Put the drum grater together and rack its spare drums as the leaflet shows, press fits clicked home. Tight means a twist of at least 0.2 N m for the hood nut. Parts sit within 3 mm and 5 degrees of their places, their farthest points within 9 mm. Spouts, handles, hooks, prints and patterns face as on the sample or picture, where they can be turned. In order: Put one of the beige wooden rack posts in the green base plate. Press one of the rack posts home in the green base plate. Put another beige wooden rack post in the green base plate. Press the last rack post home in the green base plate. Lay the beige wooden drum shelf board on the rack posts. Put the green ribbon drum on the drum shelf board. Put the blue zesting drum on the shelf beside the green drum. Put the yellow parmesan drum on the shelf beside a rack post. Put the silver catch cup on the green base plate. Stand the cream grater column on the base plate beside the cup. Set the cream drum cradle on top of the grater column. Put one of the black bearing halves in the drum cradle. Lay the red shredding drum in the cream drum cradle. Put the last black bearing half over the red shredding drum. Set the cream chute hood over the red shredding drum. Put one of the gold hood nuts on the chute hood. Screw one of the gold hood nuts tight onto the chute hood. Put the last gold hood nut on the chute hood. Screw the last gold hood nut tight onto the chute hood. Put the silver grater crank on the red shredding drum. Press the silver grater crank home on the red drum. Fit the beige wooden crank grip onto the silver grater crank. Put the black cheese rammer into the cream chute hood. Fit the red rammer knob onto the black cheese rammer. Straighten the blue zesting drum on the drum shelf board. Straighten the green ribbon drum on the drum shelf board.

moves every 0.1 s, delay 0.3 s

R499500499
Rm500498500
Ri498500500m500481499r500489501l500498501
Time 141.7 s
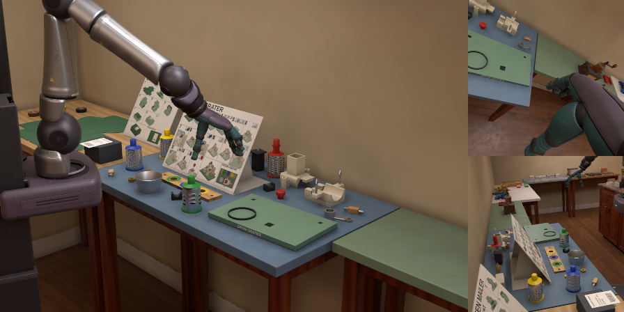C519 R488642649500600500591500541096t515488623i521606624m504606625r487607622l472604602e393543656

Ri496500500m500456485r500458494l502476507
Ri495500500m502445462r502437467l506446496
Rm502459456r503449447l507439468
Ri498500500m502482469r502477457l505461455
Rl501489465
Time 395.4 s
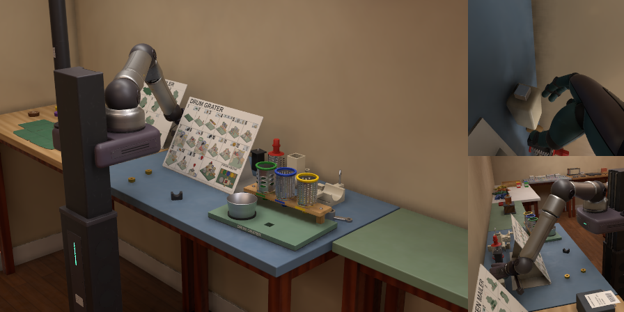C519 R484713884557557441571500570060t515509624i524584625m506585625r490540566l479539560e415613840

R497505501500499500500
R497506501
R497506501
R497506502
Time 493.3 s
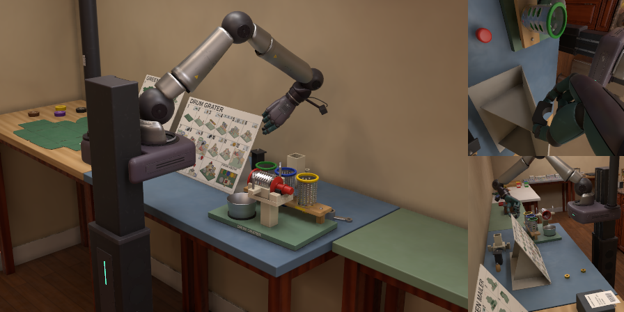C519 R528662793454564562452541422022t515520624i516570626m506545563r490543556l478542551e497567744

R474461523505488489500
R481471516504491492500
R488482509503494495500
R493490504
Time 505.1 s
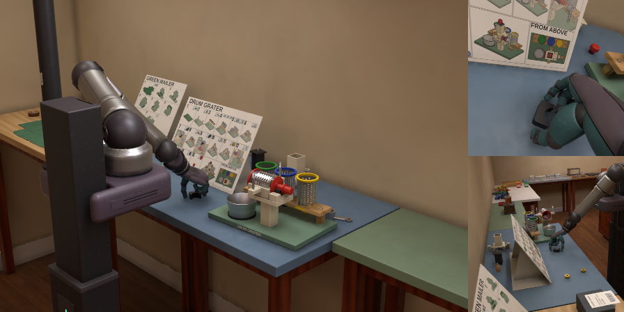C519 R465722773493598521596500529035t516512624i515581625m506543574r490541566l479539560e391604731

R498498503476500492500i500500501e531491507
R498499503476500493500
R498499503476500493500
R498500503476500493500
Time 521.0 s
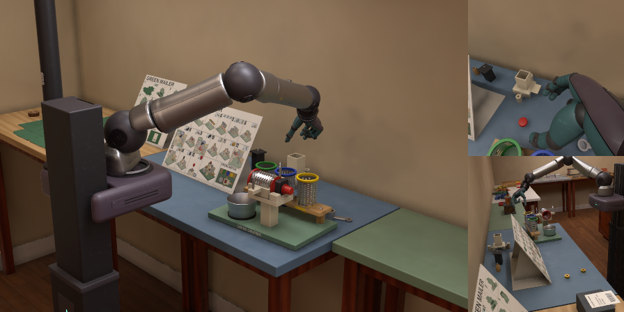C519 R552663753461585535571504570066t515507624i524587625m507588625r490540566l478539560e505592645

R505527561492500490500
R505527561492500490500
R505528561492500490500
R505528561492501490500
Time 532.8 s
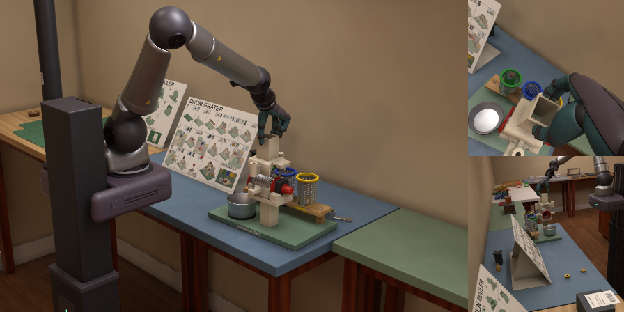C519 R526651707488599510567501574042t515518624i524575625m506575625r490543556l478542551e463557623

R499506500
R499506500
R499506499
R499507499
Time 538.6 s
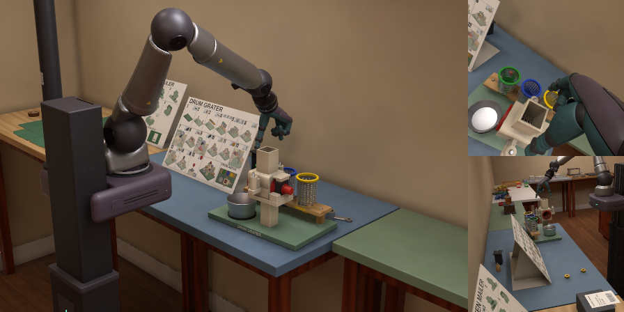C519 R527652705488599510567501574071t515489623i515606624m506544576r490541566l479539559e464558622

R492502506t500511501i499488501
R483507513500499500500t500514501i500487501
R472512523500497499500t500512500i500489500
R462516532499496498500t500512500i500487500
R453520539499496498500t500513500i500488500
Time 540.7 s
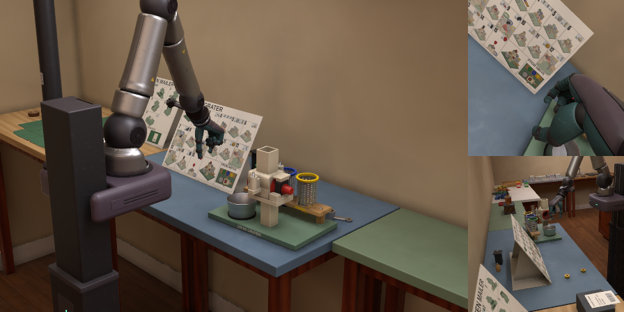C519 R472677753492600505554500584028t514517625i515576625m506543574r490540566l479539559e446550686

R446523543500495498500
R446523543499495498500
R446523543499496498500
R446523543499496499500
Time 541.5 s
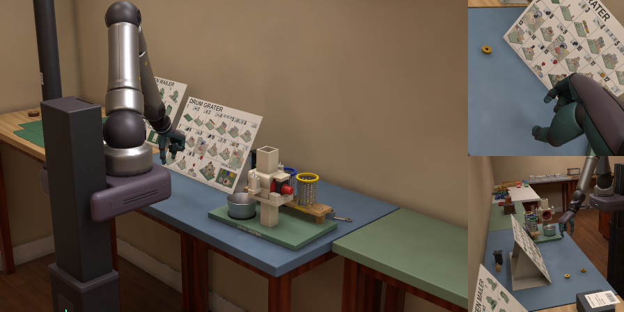C519 R438692782496600502546500589028t514517625i515576625m506543574r490540566l479539559e414566714

R447522543500495498500
R449523541500496498500
R452522539500496498500
R460522531500497499500
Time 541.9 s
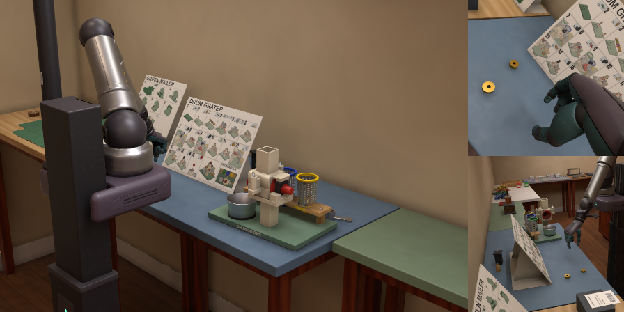C519 R421700796498600501541500591028t514517625i515576625m506543574r490540566l479539559e391581719

R470520523500497499500
R483517513
R492512506
hold
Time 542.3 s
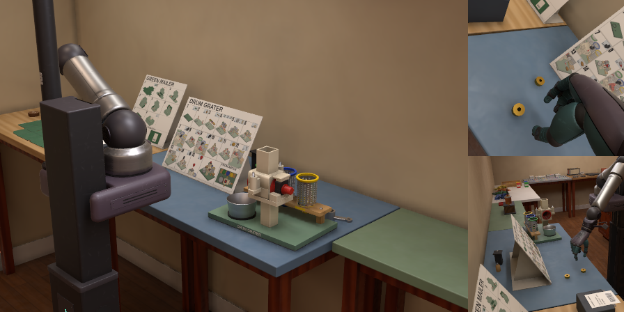C519 R406708809500600500537500593028t514517625i515576625m506543574r490540566l479539559e376599720

hold
hold
hold
hold
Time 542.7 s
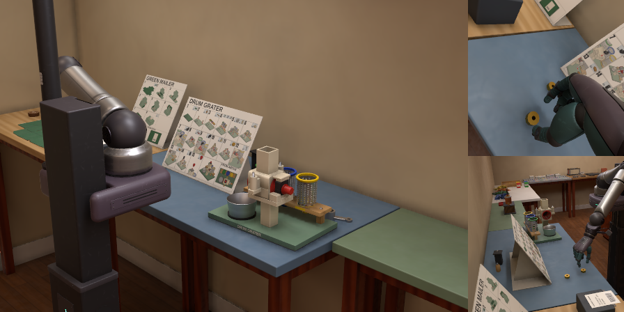C519 R403712812500600500536500593028t514517625i515576625m506543574r490540566l479539559e375603720

hold
R501499498
hold
R501499498
R501499498
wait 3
R500500499
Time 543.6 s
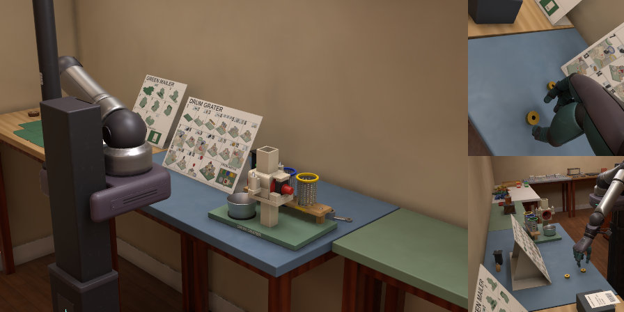C519 R403712811500600500536500593028t514517625i515576625m506543574r490540566l479539559e375603721

R500503498
R500505498
R501507498
R501507498
R501507498
R501507498
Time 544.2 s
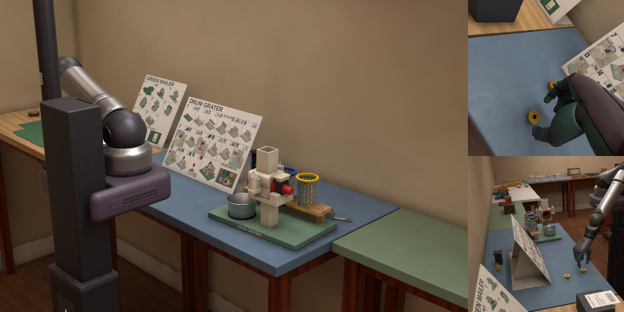C519 R403713811500600500536500593028t514517625i515576625m506543574r490540566l479539559e375603721

R500507498
R500507498
R500506498
R500506499
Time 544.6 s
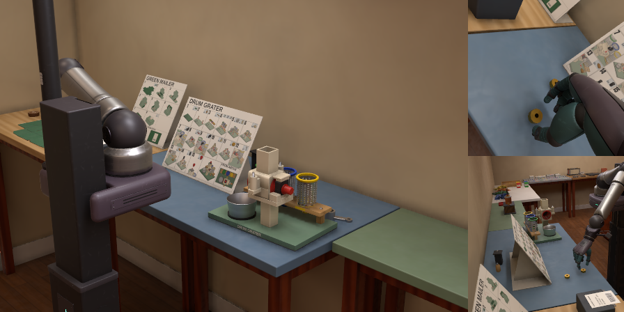C519 R403716811500600500536500593028t514517625i515576625m506543574r490540566l479539559e376605722

R501506499
R501507499
R501507499
R500507498
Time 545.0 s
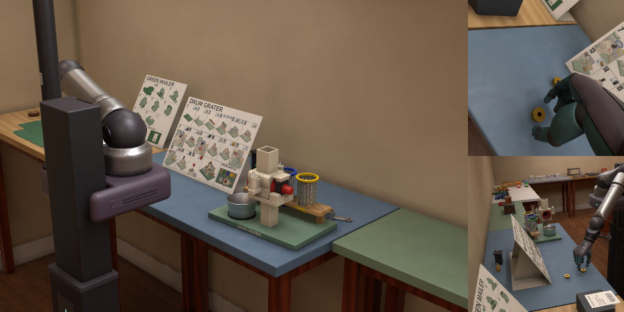C519 R403718811500600500536500593028t514517625i515576625m506543574r490540566l479539559e376606722

R500506498
R500506498
hold
R501502499
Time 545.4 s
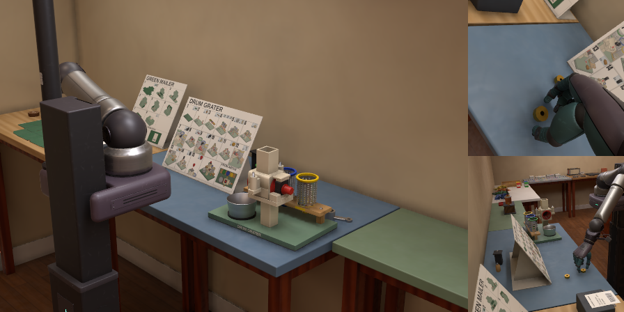C519 R403721811500600500536500593028t514517625i515576625m506543574r490540566l479539559e376608723

hold
hold
hold
Rt501508499i500495500
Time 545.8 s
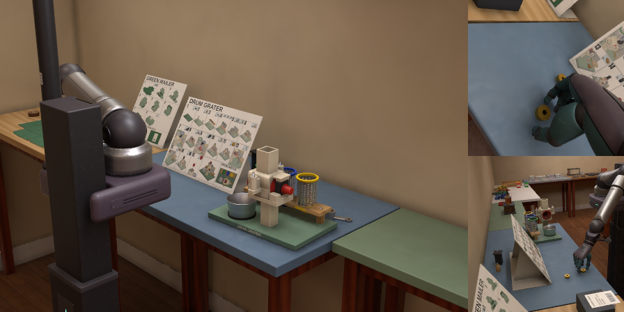C519 R403722811500600500536500593028t514517625i515576625m506543574r490540566l479539559e376609724

hold
Ri500495500
Rt500504500i500495500
Ri500495500
Rt500502500i500495500
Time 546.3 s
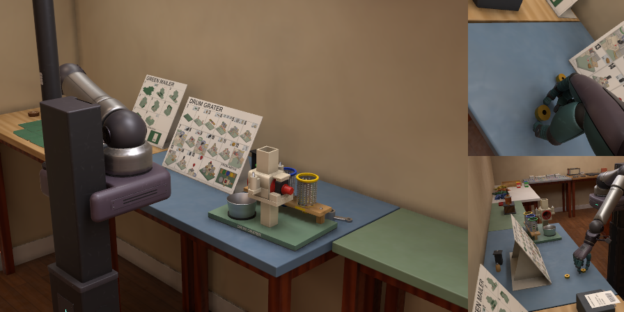C519 R403722811500600500536500593018t515524624i515572625m506543574r490540566l479539559e376609724

Rt500503500i500495500
Rt500504500i500495500
Rt500499500i500498500
Rt500505499i501494498m500500499r500500499
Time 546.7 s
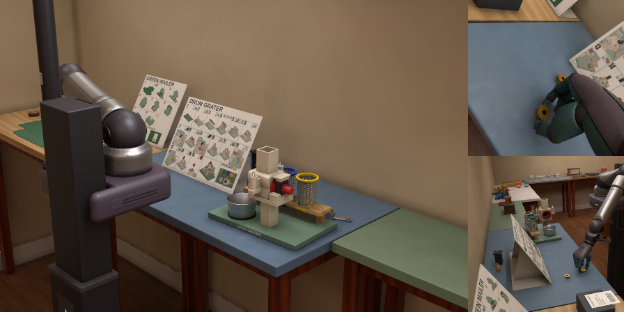C519 R403722811500600500536500593013t515527624i515567626m506543574r490540566l479539559e376609724

Rt501510497i502489496m500500497r500500497l500500497
Rt501515496i502487496l501500497
Rm500500497r500500497
Rm500500497r500500497l501501498
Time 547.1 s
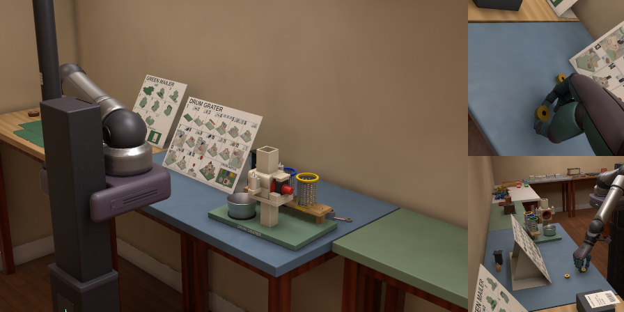C519 R403722811500600500536500593012t515527624i516564625m506543573r490540565l479539559e376609724

Ri501487496m500500497r500500497l500500498
Rm500500497r500500497l500500498
R500498499m500500497r500500497l500500498
R500495499
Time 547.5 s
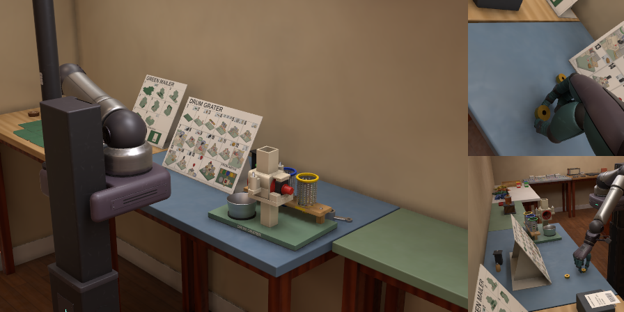C519 R403722811500600500536500593010t516529624i516564625m506544569r490540561l479540555e376609724

R500490499500501501500m500500497r500501497l500501498
R500479498500502501500
R501468498500505500500
R501455498500509500500m500501498r499501499l500501499
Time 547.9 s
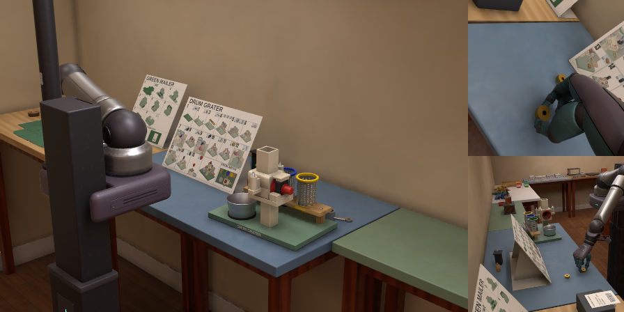C519 R403721811500600500536500593011t516528624i515564625m507544566r491540558l479540553e376608723

R503449496500513500500
R509448489500517500500
R518453481500519500500r500502499
R529463469500521499500
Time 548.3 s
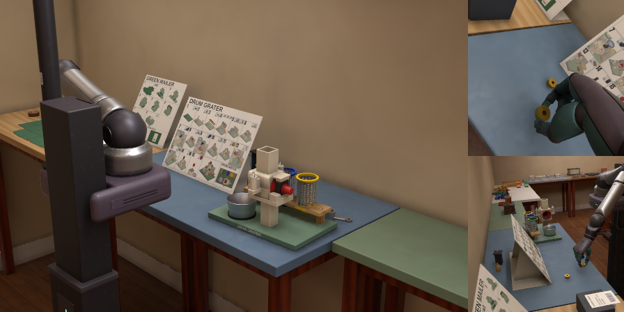C519 R404709811499600500544500590011t516528624i515564625m507544563r490541557l478542552e371604718

R538472460500522500500e483493477
R544479453500522500500e486493479
R547482450499522500500
R548483449499522500500
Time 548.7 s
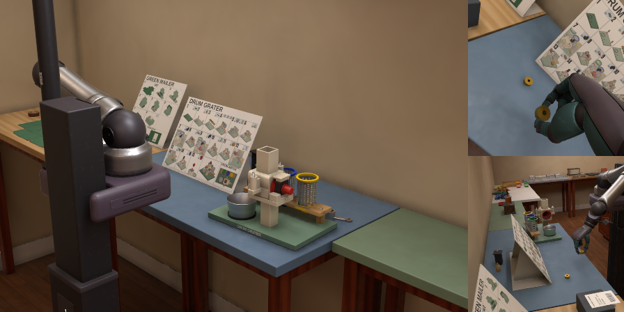C519 R411696803500600500563500578011t516529624i515564625m507545563r490543556l478542551e364601709

R549483449499522499500
R549484449500522499500
R549483449500522499500e497496492
R548483449500522500500e498497494
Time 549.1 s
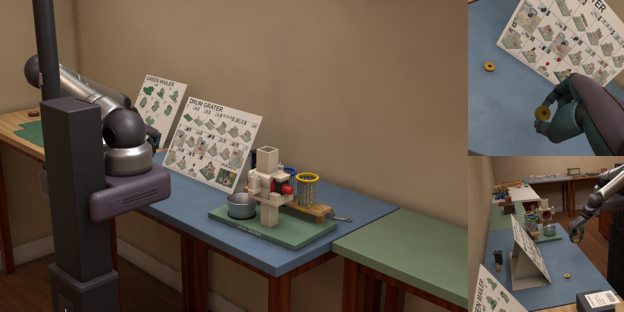C519 R427690786499600500580501560011t516529624i515564625m507545563r490543556l478542551e361597703

R549483449499522500500
R549484449499522500500
R549484449499522500500
R549484448499522500500
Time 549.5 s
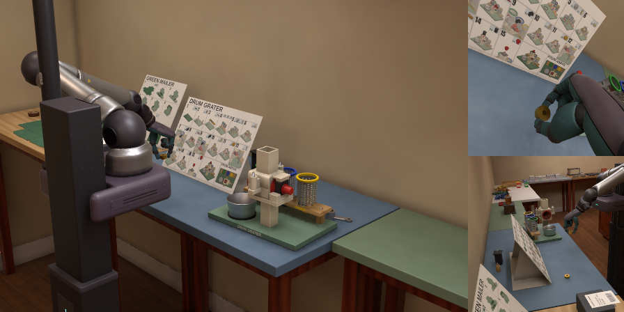C519 R442685770500600500592500538011t516529624i515564625m507545563r490543556l478542551e361595701

R549483449500522500500e507498510
R548483449500522500500e509500513
R548483449500522499500e511500515
R548484449499522499500e517498519
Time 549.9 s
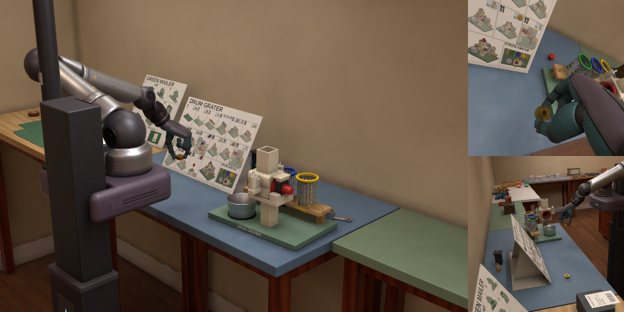C519 R458680753499600500599501514011t516529624i515564625m507545563r490543556l478542551e363593703

R548484448499522499500t499513496e521498522
R548484449499522500500e525498525
R548483449500522500500e529498527
R549483449500522500500
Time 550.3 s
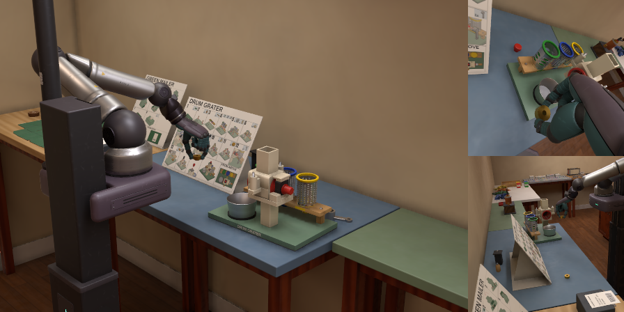C519 R474674737500600500599500489011t516529624i515564625m507545563r490543556l478542551e369592708

R549483448500522500500
R549483448500522500500
R548484449500522500500
R547483449499522499500
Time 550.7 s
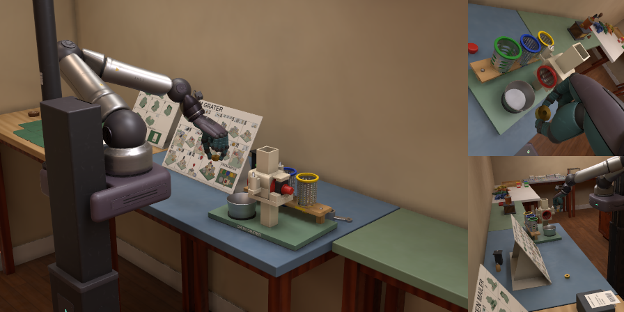C519 R490669721499600500594500465011t514529624i515564625m507545563r490543556l478542551e380590718

R546484451499521499500e552505528
R540488456499519499500
R532493464500515500500
R520501476500510500500
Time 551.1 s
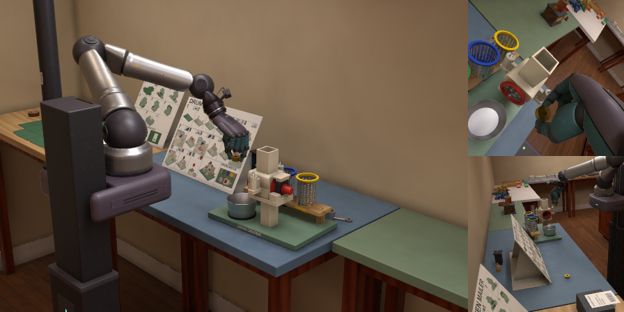C519 R505664704499600500582500443011t514529624i515564625m507545563r490543556l478542551e396589727

R511507486
R505510493
R502510497
hold
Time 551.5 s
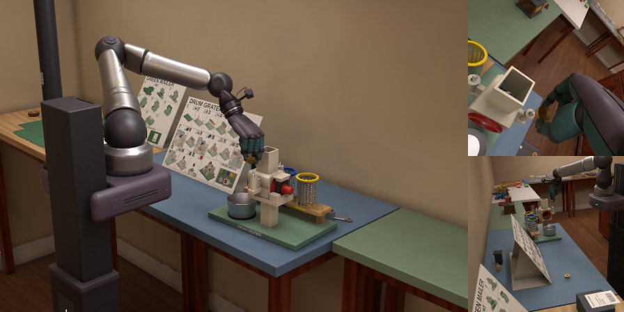C519 R514663695499600500573500432011t514529624i515564625m507545563r490543556l478542551e408590731

Rt501513497
hold
hold
hold
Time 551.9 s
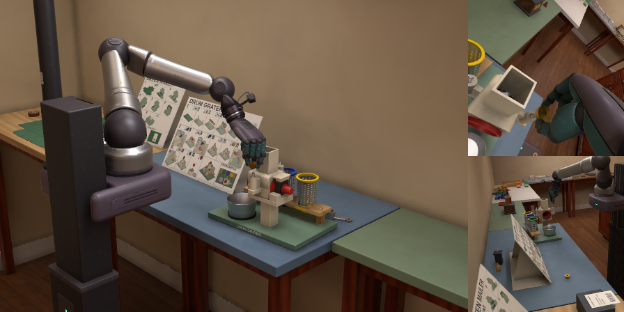C519 R514666695500600499573500432011t514529624i515564625m507545563r490543556l478542551e409591732

R500501499
R500502499
R501504499501501501500
R501506499
R501507499
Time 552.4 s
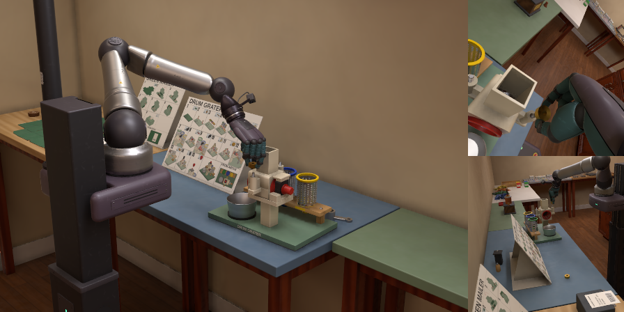C519 R514666695500600499573500432011t515529624i515564625m507545563r490543556l478542551e409591732

R501507499501500501500
R501507499
R501507498
R500507498
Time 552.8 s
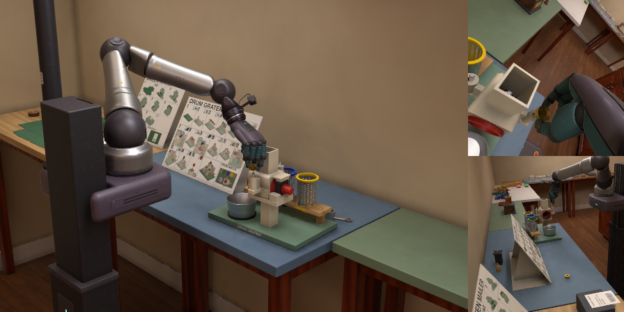C519 R514668695499600500573501431011t515529624i515564625m507545563r490543556l478542551e411591733

R500507498
R499506499
R500504499t502513496
hold
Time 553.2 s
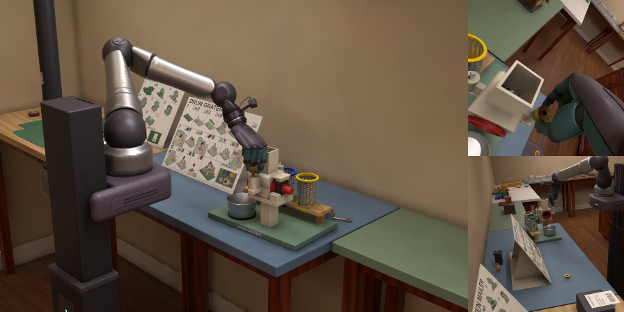C519 R515671695498600501573502431011t515529624i515564625m507545563r490543556l478542551e412591733

R500499498
hold
hold
hold
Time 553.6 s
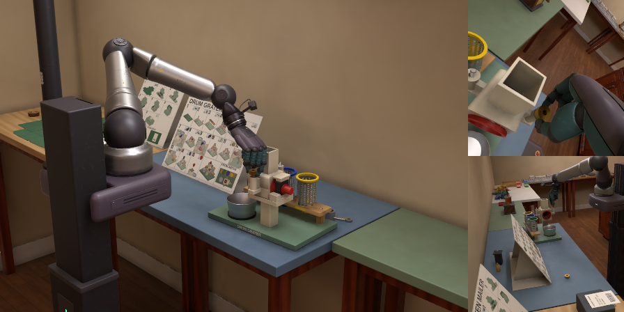C519 R515672695498600501573502431011t515529624i515564625m507545563r490543556l478542551e412592733

hold
R500500499
Rt501510498i501491498
Rt500503499i500497499
Rt500499500i500501500
Rt500497500i500503500
Rt500495500i500505500
Rt500491500i500508500m500499505r500498504l500499501
Rt500494500m500500506r500499503l501498505
Rm500500506r500498507l500499504
R500499498i500501500m500500506l500499503
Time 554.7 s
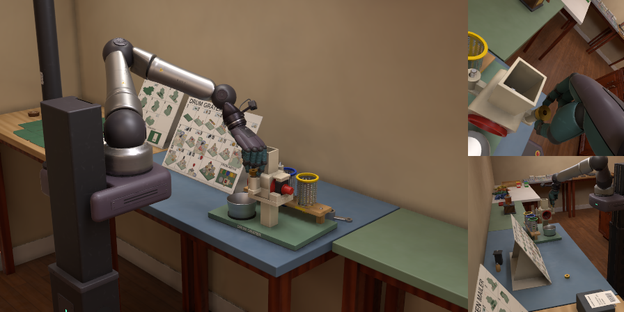C519 R515672695498600501573502431018t515524624i515569625m507545563r490543556l478542551e412591733

R500496498m500499505r500500504l500500502
R500491498r500500502
R500484498r500500502l500500502
R500479499m500500501
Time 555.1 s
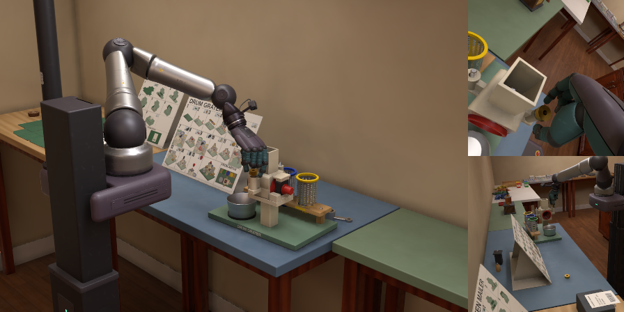C519 R515672695498600501573502431025t515520624i515574625m507544571r490540563l478540556e412591733

R500479499r500500502l500500502
R500483498l501500501
R500489498
Rl501499501
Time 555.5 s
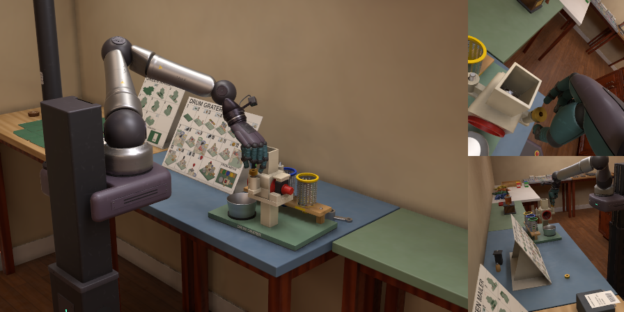C519 R515667695498600501573502431024t515519624i515574625m507543574r490541565l478540558e411589732

hold
hold
hold
Rt505502501i500504500m500500501
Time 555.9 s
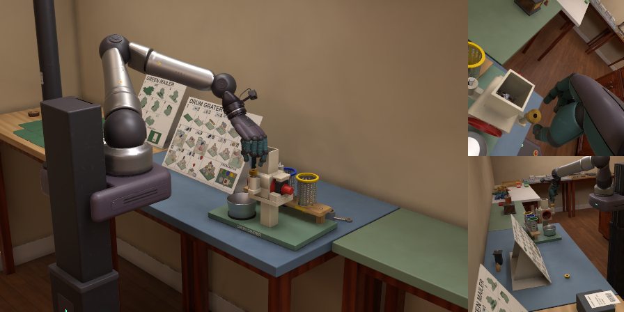C519 R514663695498600501573502431024t515519624i515574625m507543574r490541566l479539559e410588731

Rt528515499i500519499m499501514r500499504l500500501
Rt548536487i504548489m497530546r498509534l500500514
Rt548555469i508555479m497582544r493551553l492521540
Rt521563457i510543478m499601514r493596531l482564537
Rt504556456i508523482m501576486r495589501l481578512
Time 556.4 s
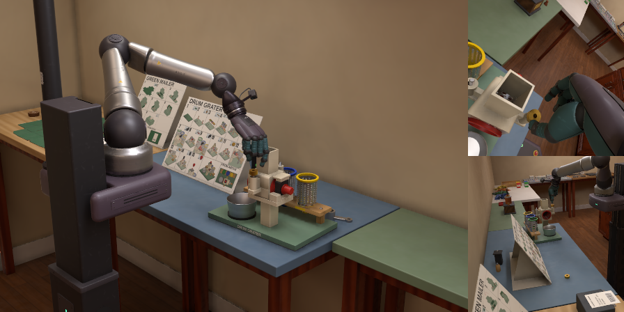C519 R514663695498600501573502431023t543533623i515596624m505546594r490539576l479538563e410588731

Rt493537466i505511490m501532482l487561486
Rt494511490i501501499m500507494l496526484
Rt496495505i494478518m499480512r500494504l499507494
Rt496479512i490445529m499433515r502455516l502480513
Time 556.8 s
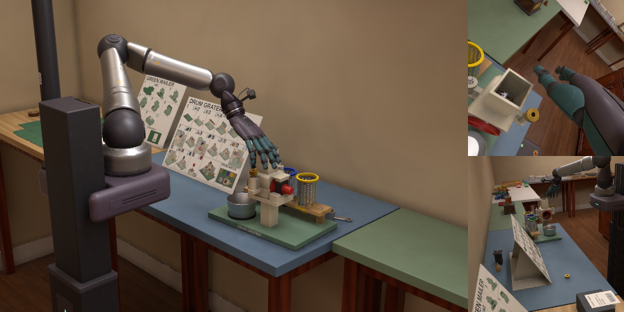C519 R514663695498600501573502431029t561600576i526641600m504647609r483636606l460613594e410588731

Rt485466511i492420522m501404483r505414496l511438511
Rt473457502i497430507m503423457r506416459l517422482
Rt472462495i502456497m502464457r505451447l514444459
Ri501485497l509480462
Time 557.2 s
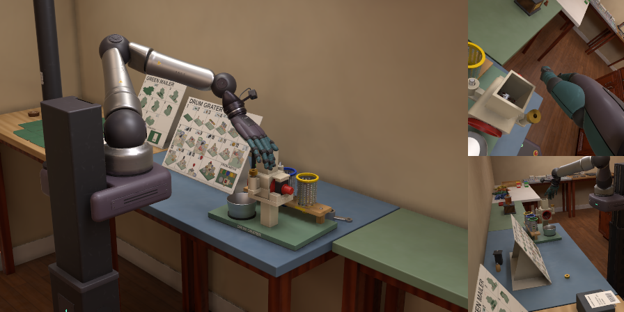C519 R514663695498600501573502431000t551584587i516591628m504580621r485589620l463594603e410588731

Rt491489496m500498493
Rt496497498m500500495r500500497l501500495
R499500498500499499500t498498499i500497499m500500496
R499501498500498498500t498498499
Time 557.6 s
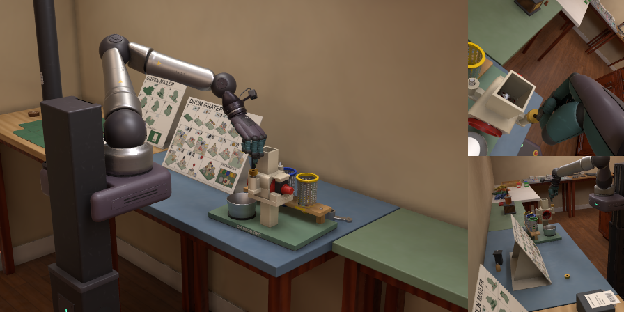C519 R515663695498600501573502431000t524546582i517551626m506544578r490540567l477539561e410588731

R497502497500496495500
R495504495499494491500t498499499
R492506493499491488500
R491507492499489485500
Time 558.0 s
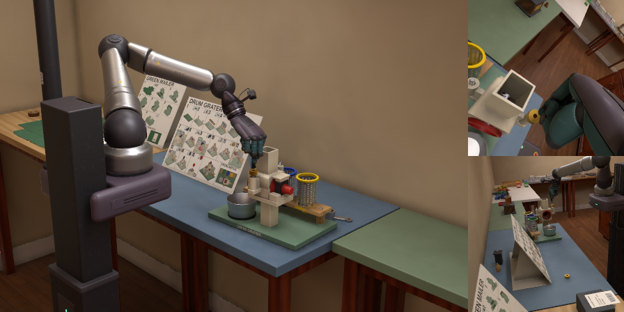C519 R514663695500600501574500433000t522544581i517548625m506544574r490541566l478539560e409588731

R490508492499487483500
R490509491498487482500
R490509491498487482500
R491510491498488483500
